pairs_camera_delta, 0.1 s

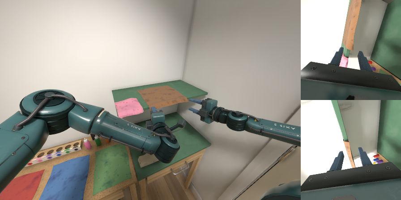R 233 27 564, -50 -26 83, 8 94 34, 46. L 16 67 483, -14 -34 93, 7 93 35, 45. Base. Head -12 30. Camera 1458, 0 -87 -50

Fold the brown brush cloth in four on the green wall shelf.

R: position x=+2 y=-2 z=+3 rotation rx=+0.0 ry=-0.3 rz=+0.4 | L: position x=+0 y=+0 z=+2 | head pan=+0.0 tilt=+0.1
